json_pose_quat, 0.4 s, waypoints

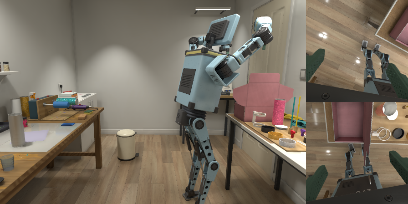R 424 -90 602, 0 0 -100, 0 -100 0, 110. L 389 335 536, 0 0 -100, 0 -100 0, 110. Base. Camera -810 -1513 472, 24 95 -18, 97 -24 0
{"right": {"position": [0.424, -0.090, 0.602], "rotation": [0.001, -1.000, 0.001, 0.000], "gripper": 0.110}, "left": {"position": [0.389, 0.335, 0.536], "rotation": [0.002, 1.000, 0.000, 0.000], "gripper": 0.110}, "base": [0.000, 0.000, 0.000]}

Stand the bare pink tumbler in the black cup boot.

{"right": {"position": [0.432, -0.115, 0.589], "rotation": [0.002, -1.000, -0.007, 0.004], "gripper": 0.101}, "left": {"position": [0.388, 0.334, 0.537], "rotation": [0.002, 1.000, 0.000, 0.001]}}
